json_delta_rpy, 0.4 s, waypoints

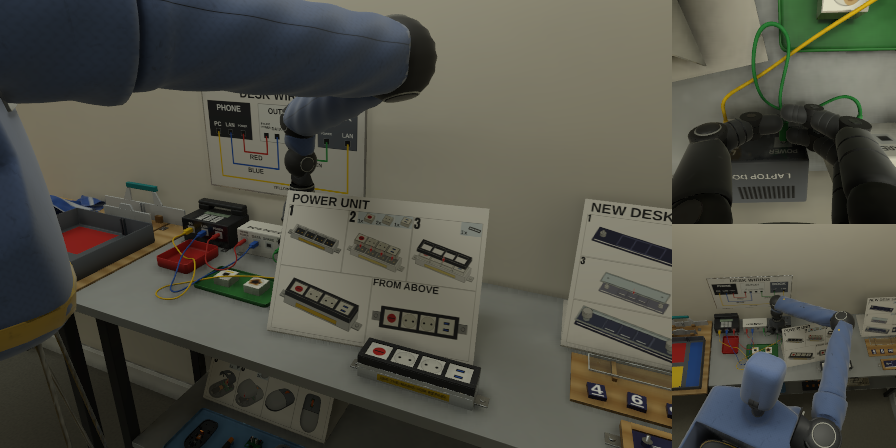R 729 218 39, 3 1 -100, -35 94 0, 0, tips 0 -13 160, 15 5 160, -15 13 160. Base. Camera 108 -700 593, 57 73 -38, 79 -62 0

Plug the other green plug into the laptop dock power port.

{"arm": {"position": {"x": 1.0, "y": -1.3, "z": 2.2}, "rotation": {"roll": 0.0, "pitch": 0.0, "yaw": -0.2}, "thumb": {"thumb_x": 0.0, "thumb_y": 14.9, "thumb_z": -10.0}, "index": {"index_x": 0.0, "index_y": -10.5, "index_z": -7.1}, "middle": {"middle_x": 0.0, "middle_y": -11.6, "middle_z": -6.0}}, "base": {"forward": -0.1, "left": -0.1, "turn_left": 0.0}}
